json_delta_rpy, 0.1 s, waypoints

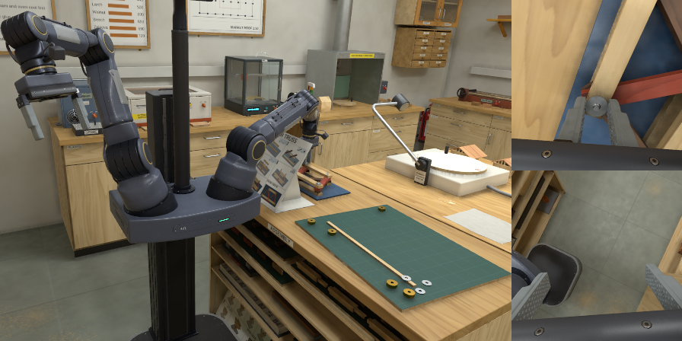R 254 -389 441, 35 20 -91, 50 -86 0, 110. L -237 718 72, -1 0 -100, 28 -96 0, 25. Base. Camera 1237 -487 675, -80 50 -33, 51 86 4

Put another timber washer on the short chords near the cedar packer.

{"right": {"position": {"x": -0.2, "y": 0.0, "z": 0.1}, "rotation": {"roll": 0.2, "pitch": -0.1, "yaw": -0.5}}, "left": {"position": {"x": 0.5, "y": 0.2, "z": -3.2}, "rotation": {"roll": -0.3, "pitch": -0.1, "yaw": -0.6}, "grip": 0.33}, "base": {"forward": -0.8, "left": 0.0, "turn_left": 0.0}}
